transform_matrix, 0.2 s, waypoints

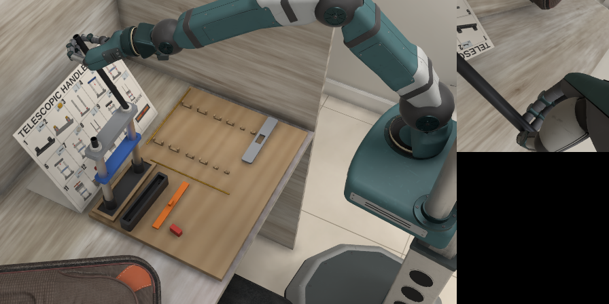R 782 303 513, 96 -21 -18, 16 96 -25, 10, tips 14 33 124, 21 58 125, 4 58 125. Base. Camera -82 989 1456, 34 -51 -79, -83 -56 1
matrix: -0.223 0.161 0.961 0.782 -0.208 0.956 -0.208 0.303 -0.952 -0.247 -0.180 0.513; gripper: 0.010; thumb: 0.014 0.033 0.124; index: 0.021 0.058 0.125; middle: 0.004 0.058 0.125
base: 0.000 0.000 0.000

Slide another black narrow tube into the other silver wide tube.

matrix: -0.135 0.180 0.974 0.760 -0.159 0.967 -0.201 0.291 -0.978 -0.182 -0.102 0.519; gripper: 0.000; thumb: 0.014 0.047 0.119; index: 0.021 0.050 0.122; middle: 0.004 0.052 0.122
